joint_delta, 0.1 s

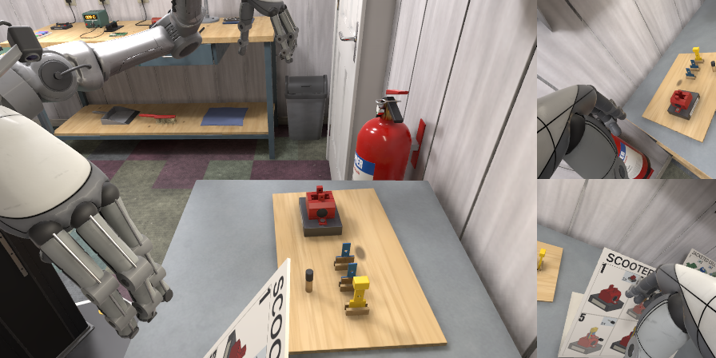R joints 97 50 -59 93 -108 92 -118, 634 -67 279, 0 0 -100, 100 0 0, 104, tips 9 -10 133, 25 112 135, 7 113 135, -11 113 131. L joints 12 88 29 123 89 -95 35, 480 498 299, 0 0 -100, -100 0 0, 95, tips 9 10 133, 22 -112 135, 6 -89 132, -12 -97 132. Torso joints 649. Camera 866 -167 507, -42 70 -58, 88 48 -4

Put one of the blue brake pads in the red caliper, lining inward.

R500499500499500500500500 L500500500500500500500478t500500500i495500500m501543454r501555444
